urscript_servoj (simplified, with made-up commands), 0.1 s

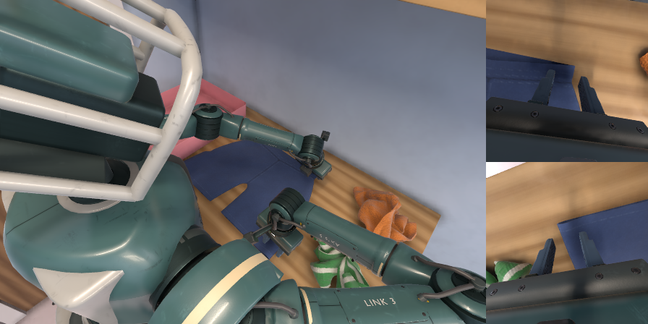R joints 88 45 -109 134 -106 72 -85, 299 -130 809, 1 7 -100, 6 100 7, 41. L joints 76 -5 -91 53 -128 71 61, 614 -54 800, 47 4 -88, -6 -100 -8, 40. Torso joints 332. Base. Camera 2 -289 1475, 50 48 -72, 70 -71 2
right: servoj([1.5381, 0.7853, -1.9054, 2.3399, -1.8576, 1.2643, -1.4904])
right: rq_move(161)
left: servoj([1.3234, -0.0883, -1.5944, 0.9282, -2.2405, 1.2334, 1.0726])
left: rq_move(163)
set_torso([0.332])
set_base([0.000, 0.000, 0.0000])

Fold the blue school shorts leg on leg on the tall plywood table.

right: servoj([1.5240, 0.7811, -1.9132, 2.3318, -1.8761, 1.2565, -1.4888])
left: servoj([1.3170, -0.0955, -1.5968, 0.9098, -2.2427, 1.2220, 1.0664])
